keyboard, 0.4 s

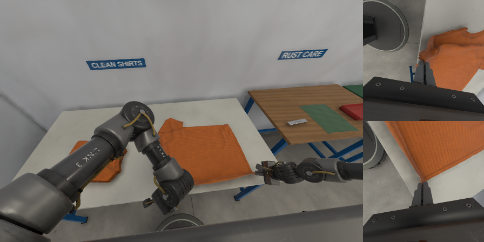R 440 748 270, -10 94 33, 8 -32 94, 2. L -47 678 148, 2 97 26, -6 -26 96, 3. Base. Head -6 48. Camera 827, 0 74 67, 100 0 0

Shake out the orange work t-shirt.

R> d1 f22 s4 x2 L> d3 f43 s16 e2
